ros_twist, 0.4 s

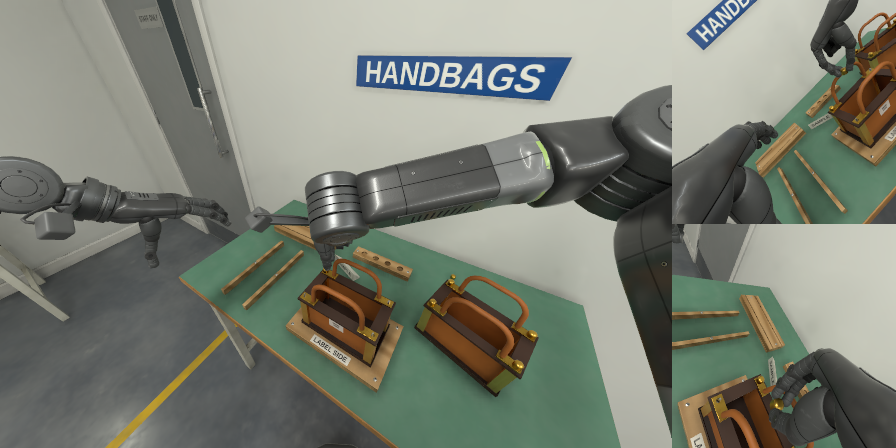R 418 38 1066, 0 0 -100, 100 8 0, 9, tips 16 33 124, 24 58 126, 7 56 125, -11 42 57, -22 41 52. L 418 310 1102, 12 -13 -98, -70 70 -17, 96, tips 16 25 115, 21 -120 115, 4 -120 117, -13 -121 113, -28 -116 93. Base. Camera 95 7 1409, 79 4 -61, 4 -100 0

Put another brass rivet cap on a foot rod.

right_twist: {linear: {x: -0.002, y: 0.111, z: -0.147}, angular: {x: 0.00, y: -0.01, z: 0.35}}
right_gripper: {position: 0.000}
right_thumb: {thumb_x: 0.000, thumb_y: 0.000, thumb_z: 0.000}
right_index: {index_x: 0.000, index_y: 0.000, index_z: 0.000}
right_middle: {middle_x: 0.000, middle_y: 0.000, middle_z: 0.000}
right_ring: {ring_x: 0.000, ring_y: 0.000, ring_z: 0.000}
right_little: {little_x: 0.000, little_y: 0.000, little_z: 0.000}
left_twist: {linear: {x: 0.000, y: 0.000, z: 0.000}, angular: {x: 0.00, y: 0.00, z: 0.00}}
left_gripper: {position: 0.096}
left_thumb: {thumb_x: 0.000, thumb_y: 0.000, thumb_z: 0.000}
left_index: {index_x: 0.000, index_y: 0.000, index_z: 0.000}
left_middle: {middle_x: 0.000, middle_y: 0.000, middle_z: 0.000}
left_ring: {ring_x: 0.000, ring_y: 0.000, ring_z: 0.000}
left_little: {little_x: 0.000, little_y: 0.000, little_z: 0.000}
cmd_vel: {linear: {x: 0.000, y: 0.000}, angular: {z: 0.000}}
